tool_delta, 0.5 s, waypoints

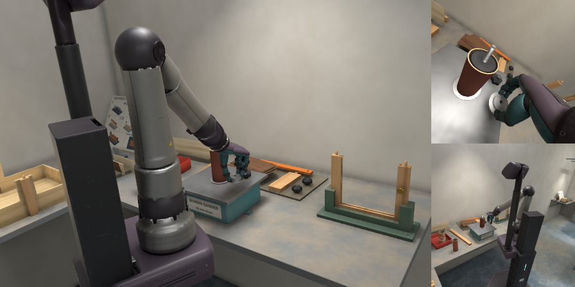R 20 478 1099, 2 100 4, 76 -5 65, 34, tips 15 21 124, 24 69 125, 6 70 125, -10 42 56, -22 41 52. Base. Camera 1427, -3 32 95, 100 9 0

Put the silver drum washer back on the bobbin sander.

R525507376500500500486t502518496i499494499m500494498r500502499l500500500 B500500500
